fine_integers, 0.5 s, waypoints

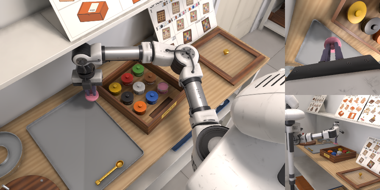R 778 42 109, 0 1 -100, -71 -71 -1, 15. Base. Camera 205 351 967, 39 -42 -82, -73 -68 1
77798,4170,10875,-28909,11991,33,1458,0,0,0

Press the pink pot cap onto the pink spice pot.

67828,-11685,11587,-28919,11977,75,0,-4,-10,0
